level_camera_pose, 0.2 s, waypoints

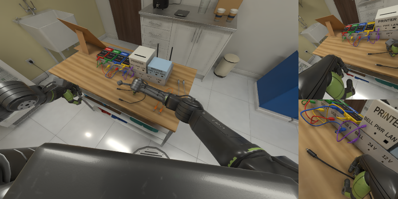R -110 608 472, -19 98 1, 7 1 100, 9, tips 17 30 106, 18 64 108, 6 44 74, -10 40 66, -21 39 60. L -333 408 274, 24 97 7, 32 -1 -95, 9, tips 18 -30 106, 18 -64 108, 6 -43 74, -10 -40 67, -21 -39 59. Base. Head 7 57. Camera 603, 0 84 55, 100 0 0
R472652368481598501507501600009t500500500i500500500m500500500r500500500l500500500 L417602319524597507532499405009t500500500i500500500m500500500r500500500l500500500 B500500500 E500500

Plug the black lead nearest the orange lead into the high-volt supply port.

R473653368481598500507501600002t500505500i500495500r500500499 Lr500500499l501500500
